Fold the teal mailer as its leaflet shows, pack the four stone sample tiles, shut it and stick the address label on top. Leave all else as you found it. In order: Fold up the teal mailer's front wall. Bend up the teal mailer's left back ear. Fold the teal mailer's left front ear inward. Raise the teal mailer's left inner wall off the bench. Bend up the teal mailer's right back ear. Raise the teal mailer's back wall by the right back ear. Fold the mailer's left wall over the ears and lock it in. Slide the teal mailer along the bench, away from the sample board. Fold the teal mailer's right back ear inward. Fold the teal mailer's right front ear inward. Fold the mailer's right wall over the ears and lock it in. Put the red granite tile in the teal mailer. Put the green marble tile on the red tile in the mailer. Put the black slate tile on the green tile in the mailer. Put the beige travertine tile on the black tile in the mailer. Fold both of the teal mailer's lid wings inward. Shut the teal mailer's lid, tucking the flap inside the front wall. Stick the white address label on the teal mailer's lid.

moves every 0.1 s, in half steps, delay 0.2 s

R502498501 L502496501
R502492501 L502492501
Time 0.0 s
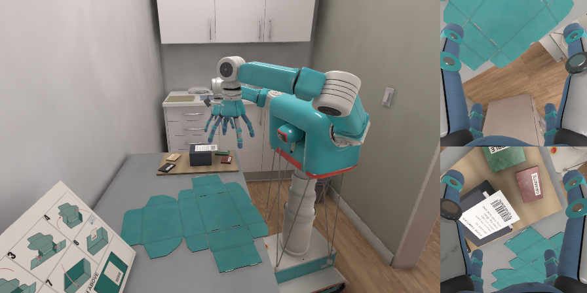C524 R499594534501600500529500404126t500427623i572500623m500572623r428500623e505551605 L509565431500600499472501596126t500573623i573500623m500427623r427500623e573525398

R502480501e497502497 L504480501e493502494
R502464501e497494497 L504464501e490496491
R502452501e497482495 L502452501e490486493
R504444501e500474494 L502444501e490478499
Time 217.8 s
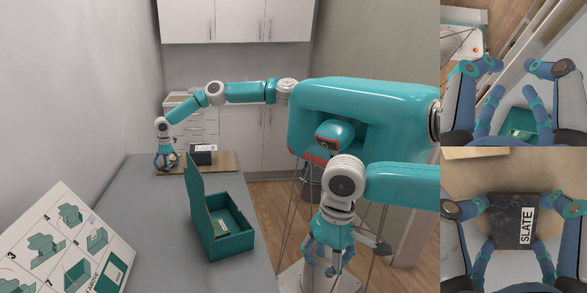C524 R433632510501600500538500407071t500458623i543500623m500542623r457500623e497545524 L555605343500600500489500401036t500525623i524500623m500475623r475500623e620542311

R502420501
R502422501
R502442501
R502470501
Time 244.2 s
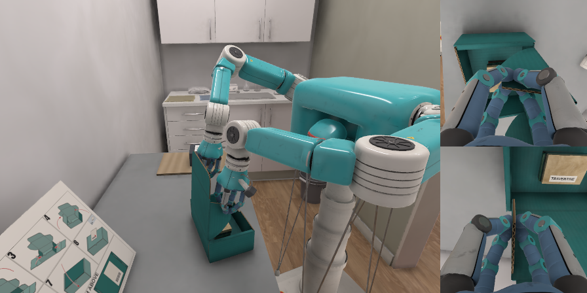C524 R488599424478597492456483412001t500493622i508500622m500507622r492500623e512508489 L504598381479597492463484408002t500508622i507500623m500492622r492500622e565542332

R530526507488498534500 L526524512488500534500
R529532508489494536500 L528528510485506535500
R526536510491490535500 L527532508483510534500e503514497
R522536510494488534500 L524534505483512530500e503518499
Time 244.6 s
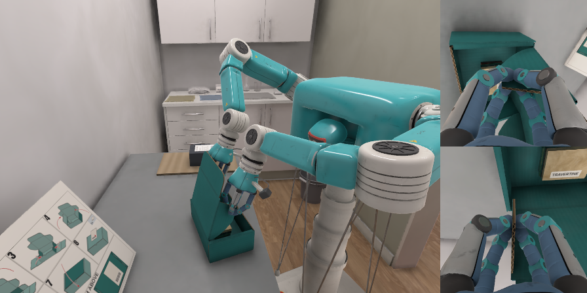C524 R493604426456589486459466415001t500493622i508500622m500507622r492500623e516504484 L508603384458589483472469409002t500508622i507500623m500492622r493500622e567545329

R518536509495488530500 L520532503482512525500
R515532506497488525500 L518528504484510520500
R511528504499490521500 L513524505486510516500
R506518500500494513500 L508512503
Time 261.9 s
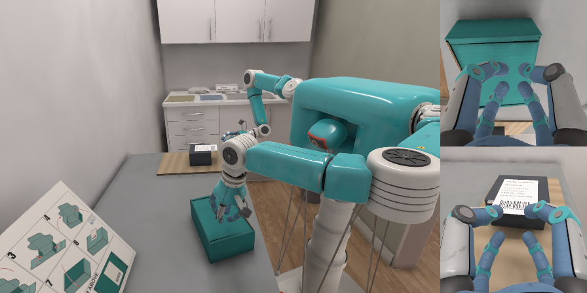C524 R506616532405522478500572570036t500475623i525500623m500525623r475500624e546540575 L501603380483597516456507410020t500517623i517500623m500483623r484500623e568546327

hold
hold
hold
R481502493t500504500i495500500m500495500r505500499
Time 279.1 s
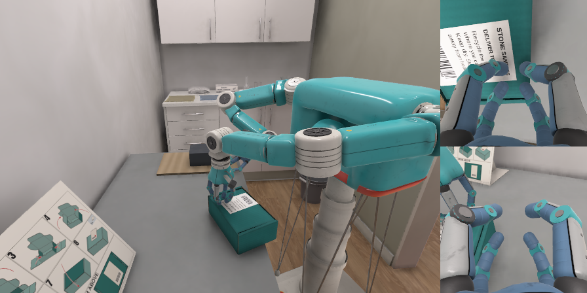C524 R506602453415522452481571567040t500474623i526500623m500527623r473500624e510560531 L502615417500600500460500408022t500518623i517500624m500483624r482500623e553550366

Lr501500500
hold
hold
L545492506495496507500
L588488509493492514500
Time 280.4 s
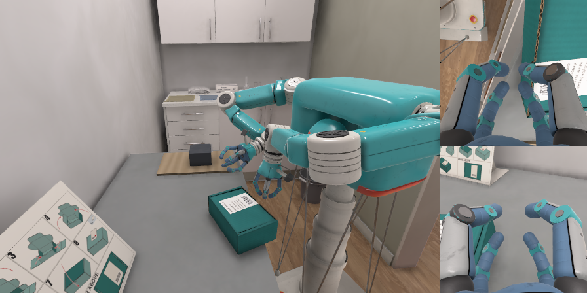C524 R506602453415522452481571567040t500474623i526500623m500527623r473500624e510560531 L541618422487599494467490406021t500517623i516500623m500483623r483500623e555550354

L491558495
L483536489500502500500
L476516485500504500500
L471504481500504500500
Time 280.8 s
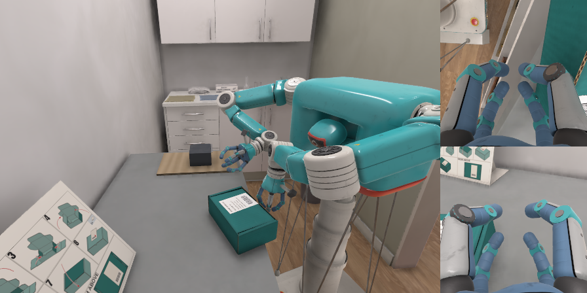C524 R506602453415523452481571567040t500474623i526500623m500527623r473500624e510560531 L542632421487599494467490406021t500517623i516500623m500483623r483500623e556557355

L469498480500504500500
L467496479500504500500
L467496479500504500500e502490490
L469496480500504500500e501488492
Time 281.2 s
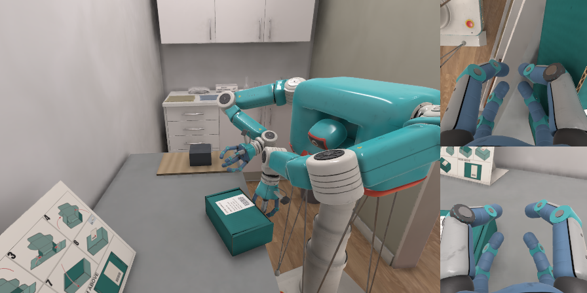C524 R506602453415522452481571567040t500474623i526500623m500527623r473500624e510560531 L535633417487599494464490407020t500517623i516500623m500483623r483500623e557557352

L469498480500504500500
L469498480500504500500
L469498480500504500500
L470496483r499500500
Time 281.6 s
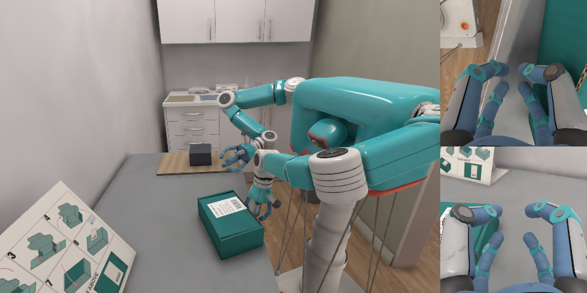C524 R506602453415522452481571567040t500474623i526500623m500527623r473500624e510560531 L528633413487599494461490408020t500517623i516500623m500483623r484500623e557555350

L484476490500502500500
L502452501
L500428504
L486414503
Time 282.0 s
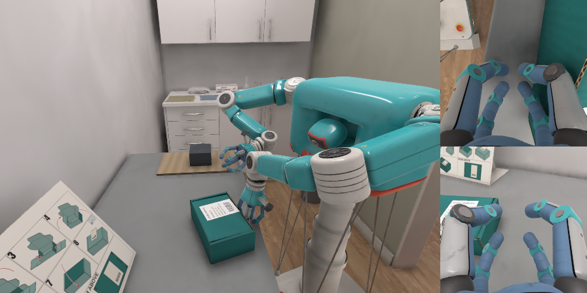C524 R506602453415523452481571567040t500474623i526500623m500527623r473500624e510560531 L523630410487599495459490409020t500517623i516500623m500483623r483500623e557552349

L464428500503500497500
L445454499503500492500
L435478497504500489500
L429490497504500489500
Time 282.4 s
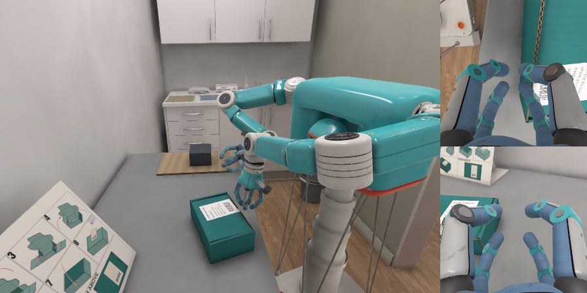C524 R506602453415522452481571567040t500474623i526500623m500527623r473500624e510560531 L518615410489599496459492409020t500517623i516500623m500483623r483500623e556545350

L427498496504500489500
L427498496504500489500
L452498497503500492500
L481498499
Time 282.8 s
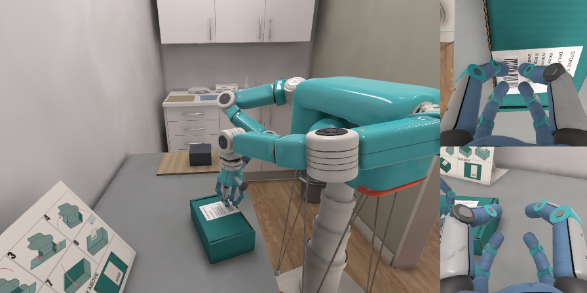C524 R506602453415523452481571567040t500474623i526500623m500527623r473500624e510560531 L503613410498600499459498409020t500517623i516500623m500483623r483500623e553547361

hold
hold
L501510498
L499522497
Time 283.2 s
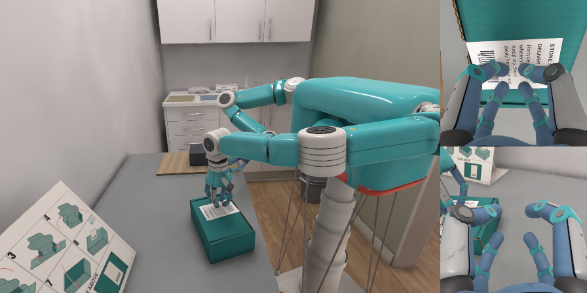C524 R506602453415523452481571567040t500474623i526500623m500527623r473500624e510560531 L498613410500600500458500409020t500517623i516500623m500483623r483500623e553548363

L501526498
L502524501
L511514504
L524510509
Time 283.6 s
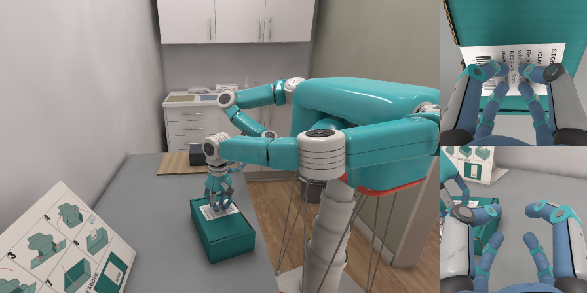C524 R506602453415523452481571567040t500474623i526500623m500527623r473500624e510560531 L498618409500600500459500409020t500516623i516500623m500483623r483500623e553550364

L532510512r500500501
L534510512i501500500
L533510514
L531510514t500501501
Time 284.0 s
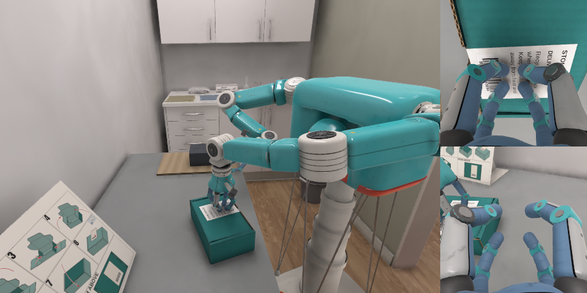C524 R506602453415522452481571567040t500474623i526500623m500527623r473500624e510560531 L502618411499600499459499409019t500516623i516500623m500483623r484500623e554550361

L523510508
L514504503t500506501i505500500m500495500r494500501
L508482501t500513501i510500500m500489500r486500501
L508456496t500515500m500490500r485500500
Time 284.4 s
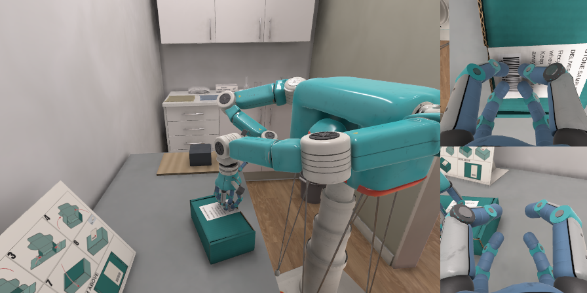C524 R506602453415522452481571567040t500474623i526500623m500527623r473500624e510560531 L506618413499600499459499409020t500516623i517500623m500483623r484500623e554550359

L513442477504500501500t500508500r491500500
L523448455503500503500t500501500m500497500r498500500
L534458430505500504500t500497500r502500500
L542464415506500507500
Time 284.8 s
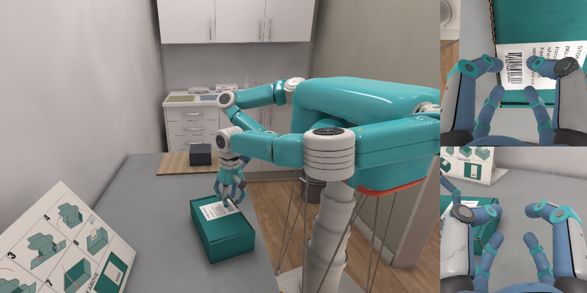C524 R506602453415522452481572567040t500474623i526500623m500527623r473500624e510560531 L508610409499600501459500409043t500530623i526500623m500474623r471500623e556544351

L545468406506500507500
L545468406504500506500
L547468407506500507500
L547470407506500507500
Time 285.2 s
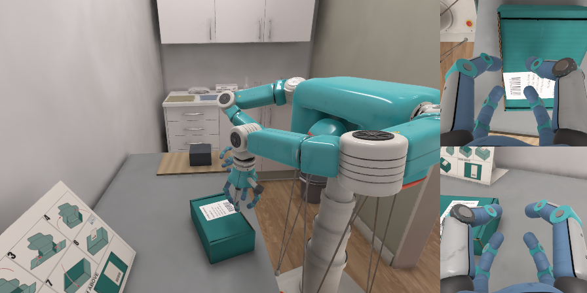C524 R506602453415522452481571567040t500474623i526500623m500527623r473500624e510560531 L516603391494600505458502409040t500527623i527500623m500473623r473500623e567539329

L545468406505500504500
L543470413505500504500
L528480448
L511492483
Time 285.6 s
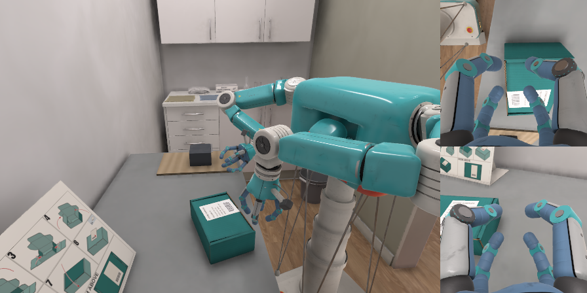C524 R506602453415522452481571567040t500474623i526500623m500527623r473500624e510560531 L526597370490599509458504409040t500527623i527500623m500473623r473500623e585536312

L500498500500502500500
hold
hold
hold
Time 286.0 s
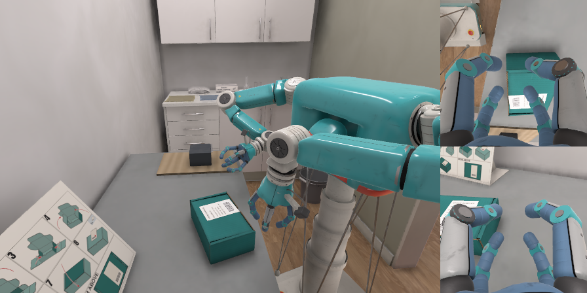C524 R505602453415523452481571567040t500474623i526500623m500527623r473500624e510560531 L528595366489599511458505410040t500527623i527500623m500473623r473500623e587535310

hold
hold
hold
hold
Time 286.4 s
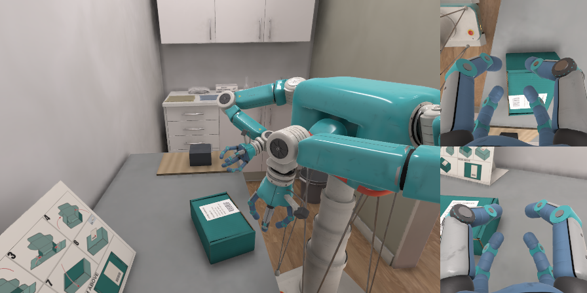C524 R506602453415523452481571567040t500474623i526500623m500527623r473500624e510560531 L528595366489599511458505410040t500527623i527500623m500473623r473500623e587535310

hold
hold
hold
hold
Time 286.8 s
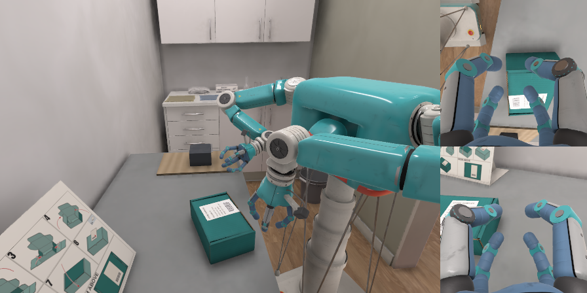C524 R506602453415523452481571567040t500474623i526500623m500527623r473500624e510560531 L528595366489599511458505410040t500527623i527500623m500473623r473500623e587535310

hold
hold
hold
hold
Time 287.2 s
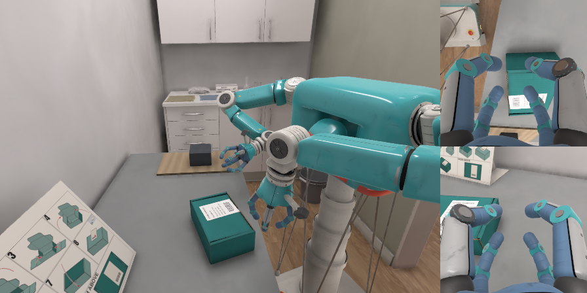C524 R506602453415523452481571567040t500474623i526500623m500527623r473500624e510560531 L528595366489599511458505410040t500527623i527500623m500473623r473500623e587535310

done
